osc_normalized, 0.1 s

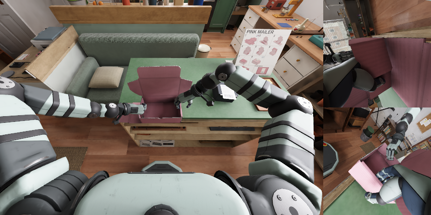R 456 -122 930, 0 -5 -100, -2 100 -5, 37, tips 13 14 104, 18 64 105, 4 64 105, -10 64 102. L 481 121 884, 74 -11 -66, 21 97 7, 0, tips 13 -31 104, 17 -42 104, 4 -40 105, -10 -42 100. Base. Head 0 57. Camera 124 0 1441, 54 0 -84, 0 -100 0

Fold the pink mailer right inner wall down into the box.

[0.000, -0.017, 0.009, 0.000, 0.000, 0.000, 0.14, 0.000, 0.000, 0.000, 0.000, 0.000, 0.000, 0.000, 0.000, 0.000, 0.000, 0.000, 0.000, 0.000, 0.000, 0.000, 0.000, 0.000, 0.000, 0.99, 0.000, 0.000, 0.000, 0.000, 0.000, 0.000, 0.000, 0.000, 0.000, 0.000, 0.000, 0.000, 0.000, 0.000, 0.000, 0.000, 0.000]
